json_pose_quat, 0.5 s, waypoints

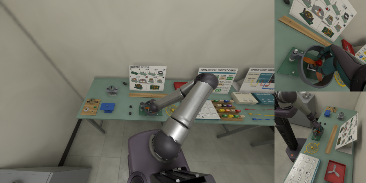R 430 -74 84, 0 0 -100, 92 -39 0, 30, tips 15 24 124, 24 69 125, 6 69 125, -10 40 66, -22 39 59. Base. Head -10 52. Camera 16 140 902, 61 -11 -79, -17 -99 0
{"arm": {"position": [0.430, -0.074, 0.084], "rotation": [0.001, -0.835, -0.550, -0.002], "gripper": 0.030, "thumb": [0.015, 0.024, 0.124], "index": [0.024, 0.069, 0.125], "middle": [0.006, 0.069, 0.125], "ring": [-0.010, 0.040, 0.066], "little": [-0.022, 0.039, 0.059]}, "base": [0.000, 0.000, 0.000], "head": [-0.173, 0.907]}

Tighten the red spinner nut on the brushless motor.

{"arm": {"position": [0.425, -0.074, 0.084], "rotation": [0.001, -0.302, -0.953, 0.002], "gripper": 0.029, "thumb": [0.014, 0.025, 0.124], "index": [0.023, 0.068, 0.126], "ring": [-0.010, 0.040, 0.065]}, "head": [-0.171, 0.905]}
